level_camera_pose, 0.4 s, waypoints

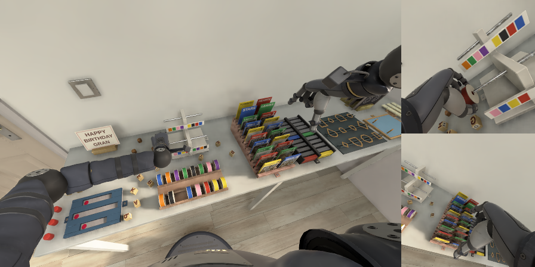R 299 299 326, 0 100 0, -13 0 99, 72, tips 15 -12 123, 16 105 124, 6 43 74, -10 40 67, -21 39 59. L -178 617 443, -12 93 35, 26 37 -89, 31, tips 15 -14 125, 16 -75 125, 6 -45 63, -10 -42 56, -22 -41 51. Base. Camera 1506, 0 77 64, 100 0 0
R575575331500600500487500599072t500500500i500500500m500500500r500500500l500500500 L455654361488593535526537411031t500500500i500500500m500500500r500500500l500500500 B500500500

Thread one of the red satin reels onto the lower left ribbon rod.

L462654363486593534525536410015t501484498i501515497l501501501
